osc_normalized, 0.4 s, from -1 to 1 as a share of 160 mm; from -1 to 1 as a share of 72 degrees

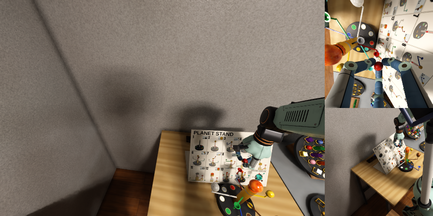R 374 -110 226, 0 0 -100, 97 -25 0, 17, tips 0 -17 146, 14 8 146, -15 8 146. Base. Camera 57 221 733, 79 10 -61, 12 -99 0

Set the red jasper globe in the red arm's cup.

[-0.043, -0.018, -0.046, 0.000, 0.000, 0.000, 0.97, 0.000, 0.000, 0.000, 0.000, 0.000, 0.000, 0.000, 0.000, 0.000, 0.000, 0.000, 0.000]
